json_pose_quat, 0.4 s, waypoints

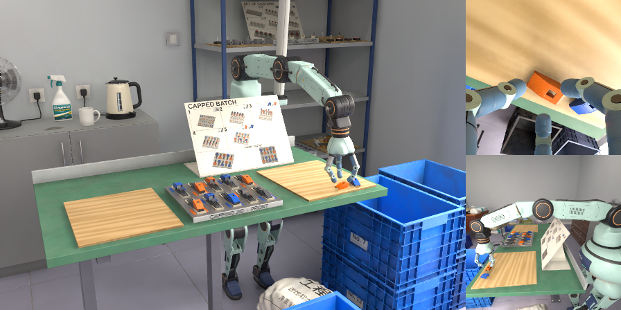R 710 10 49, 4 6 -100, -3 100 6, 41, tips 0 -29 147, 25 15 147, -25 14 147. Base. Camera 1960 -977 603, -87 40 -29, 42 91 -1
{"arm": {"position": [0.710, 0.010, 0.049], "rotation": [0.020, -0.016, 0.999, 0.031], "gripper": 0.041, "thumb": [0.000, -0.029, 0.147], "index": [0.025, 0.015, 0.147], "middle": [-0.025, 0.014, 0.147]}, "base": [0.000, 0.000, 0.000]}

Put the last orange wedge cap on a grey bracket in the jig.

{"arm": {"position": [0.710, 0.010, 0.026], "rotation": [0.022, -0.016, 0.999, 0.031], "index": [0.025, 0.015, 0.146]}}
